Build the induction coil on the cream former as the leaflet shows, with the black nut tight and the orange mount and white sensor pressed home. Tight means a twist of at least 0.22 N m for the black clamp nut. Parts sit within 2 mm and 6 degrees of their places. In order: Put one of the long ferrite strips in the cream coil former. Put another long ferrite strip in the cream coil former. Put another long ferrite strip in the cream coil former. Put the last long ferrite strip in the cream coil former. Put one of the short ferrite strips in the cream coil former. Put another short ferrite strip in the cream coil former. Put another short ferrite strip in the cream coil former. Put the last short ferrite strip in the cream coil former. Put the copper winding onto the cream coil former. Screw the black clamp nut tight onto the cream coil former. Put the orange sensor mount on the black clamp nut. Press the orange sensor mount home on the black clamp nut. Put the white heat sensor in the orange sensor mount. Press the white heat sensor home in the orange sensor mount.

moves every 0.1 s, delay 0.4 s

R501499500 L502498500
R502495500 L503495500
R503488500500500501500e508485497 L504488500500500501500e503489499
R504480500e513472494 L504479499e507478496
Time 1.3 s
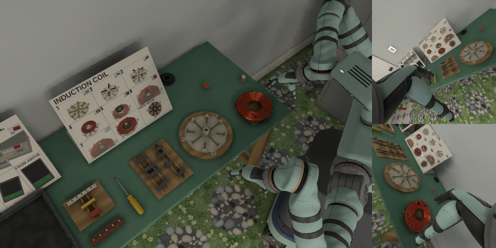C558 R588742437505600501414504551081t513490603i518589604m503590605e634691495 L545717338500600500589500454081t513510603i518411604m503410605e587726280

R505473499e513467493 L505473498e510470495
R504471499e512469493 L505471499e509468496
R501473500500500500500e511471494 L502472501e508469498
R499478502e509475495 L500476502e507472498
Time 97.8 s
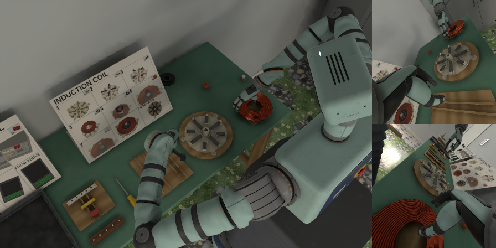C558 R563789454501600500406500467060t513503605i520575605m505576605e634692476 L490771396500600499474499403015t513480605i512441605m506463562e479725302

R501499499
hold
Rt500502500i500498500m500497500
Rt500508500i500492500m500492500
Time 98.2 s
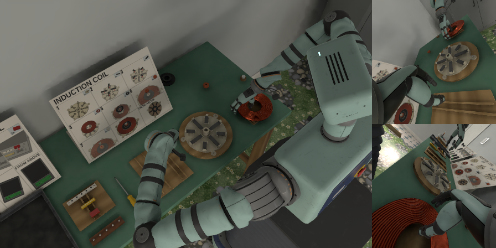C558 R561792454500600500405500468060t513503605i520575605m505576605e632696476 L490771396500600499474499403015t513480605i512441605m506463562e478725302

Rt500511500i500488500m500488500
Rt500511500i500489500m500489500
Rt500501500i500502500m500501500
Rt500508499i500500499m500500499
Rt501516498i499496499m500496498
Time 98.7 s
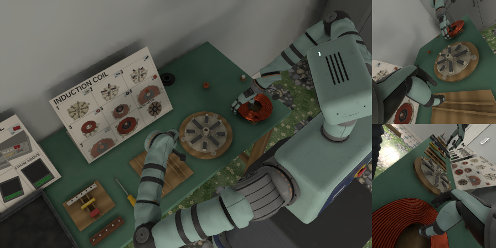C558 R561792454500600500405500468055t513505605i520573605m505573605e632696476 L490771396500600499474499403015t513480605i512441605m506463562e478725302

Rt501519497i499492499m500492498
Rt501520497i499488499m500489498
Ri499487499m500487498
R501497499t501520496
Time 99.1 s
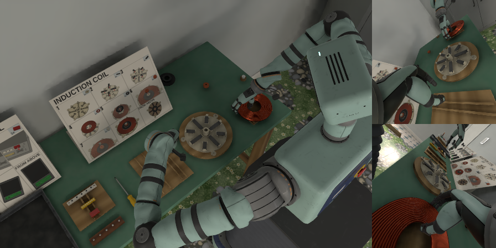C558 R562793454500600500405500468044t513512604i520569605m505568605e632696476 L490771396500600499474499403015t513480605i512441605m506463562e478725302

R500487499
R497477497500501500500m499489497e497479500
R483477490500506500500e495492500
R467481484500512500500e490514499
R457488480501516500500e481528498
R452494478501517500500e470532495
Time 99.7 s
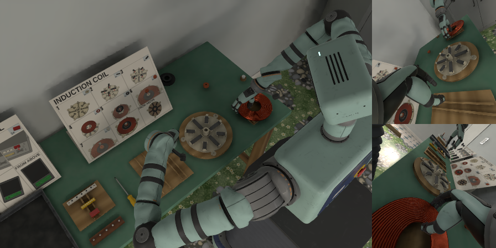C558 R561791454500600500405500468043t513511605i520567605m506566605e632694476 L490771396500600499474499403015t513480605i512441605m506463562e478725302

R450497478500518500500e461531491
R449497477500519501500e455526486
R450498476501519501500
R451499477501518501500 L501498499
